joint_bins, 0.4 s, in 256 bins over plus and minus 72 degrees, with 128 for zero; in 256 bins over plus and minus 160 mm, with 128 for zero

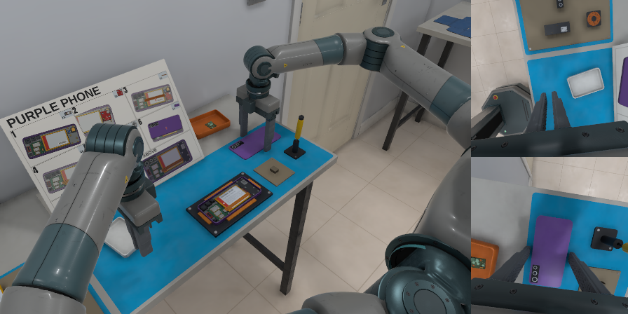R joints 95 27 -94 90 -85 88 -26, 653 -117 862, 0 0 -100, -100 2 0, 91. L joints 101 65 -87 116 -80 99 -39, 513 373 939, 0 0 -100, 100 -2 0, 13. Torso joints 579. Base. Camera 83 537 1545, 53 -53 -66, -70 -71 0

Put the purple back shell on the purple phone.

130 128 129 128 130 130 128 137 128 128 128 128 128 128 128 25 128 128 128 128
